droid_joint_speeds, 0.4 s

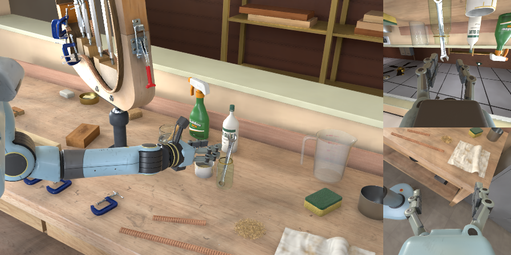R joints 5 37 80 91 -71 88, 470 -332 1006, 37 73 -57, 92 -35 15, 104. L joints 8 -5 76 -81 -22 -104, 622 283 1008, 92 35 -19, -34 94 6, 42. Torso joints 647. Camera 162 -711 1604, 33 83 -44, 93 -36 2

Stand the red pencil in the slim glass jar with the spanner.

[0.00, 0.00, 0.00, 0.01, 0.00, 0.00, 0.00, -0.46, 0.13, 0.49, 0.79, -0.27, -0.15, 0.77, 0.000]
